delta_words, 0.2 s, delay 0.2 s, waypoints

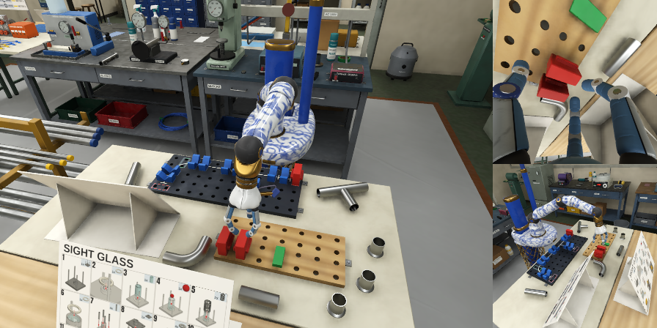R -17 689 595, -7 97 -23, -24 -24 -94, 67, tips 0 -82 147, 18 10 147, -18 10 147. Base. Camera 818, -1 60 80, 100 1 0

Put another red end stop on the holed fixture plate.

R left 8 down 12 near 16 tipnear 1 open 1t500500500i500500500m500500500 B500500500
